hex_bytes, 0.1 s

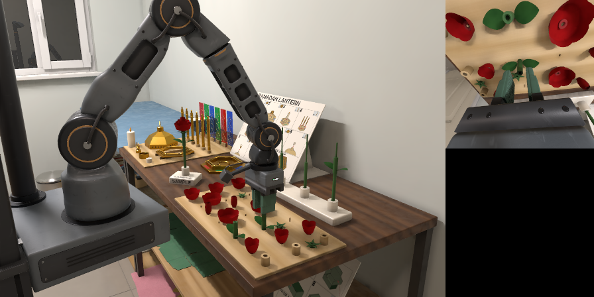R 95 399 842, 1 100 0, -48 0 88, 25. Base. Camera 476, -1 28 96, 100 2 0

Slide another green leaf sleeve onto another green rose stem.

7FA7FC85B800800800BCA800800800
